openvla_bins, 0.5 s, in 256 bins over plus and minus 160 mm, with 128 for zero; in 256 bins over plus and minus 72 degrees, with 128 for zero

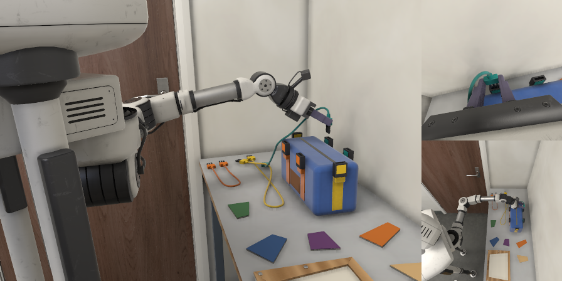R 340 -61 1062, 87 44 23, 12 27 -96, 29. Base. Camera 467, -6 -96 -28

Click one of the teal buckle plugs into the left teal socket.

130 136 131 128 127 128 0 128 128 128
